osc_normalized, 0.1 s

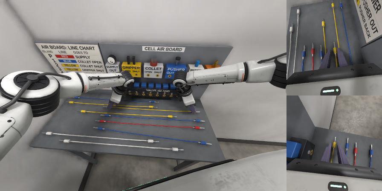R 418 -391 40, -14 -51 -85, -97 26 0, 25. L 568 106 28, 15 51 -85, 96 -29 0, 24. Base. Head -13 47. Camera 148 -18 532, 66 -16 -73, -23 -97 0

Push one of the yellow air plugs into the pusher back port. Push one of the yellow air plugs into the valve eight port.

[0.002, -0.009, -0.020, -0.003, 0.001, -0.012, 0.62, -0.014, 0.006, -0.007, 0.000, 0.000, 0.000, 0.62, 0.000, 0.000, 0.000, 0.000, 0.000]
